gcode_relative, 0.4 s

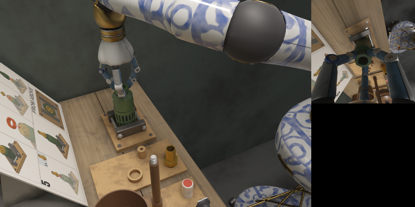R 583 -228 155, 0 0 -100, -76 65 0, 33, tips 0 -24 146, 23 6 146, -19 18 146. Base. Camera 593 383 580, -13 -77 -63, -98 20 -5

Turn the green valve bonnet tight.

G91 G1 X0.0 Y0.0 Z0.0 A0.0 B0.0 C0.0 S40.6
M100 (thumb) 0.0 -20.3 7.3
M100 (index) 32.0 -0.5 11.6
M100 (middle) -15.5 26.8 11.4
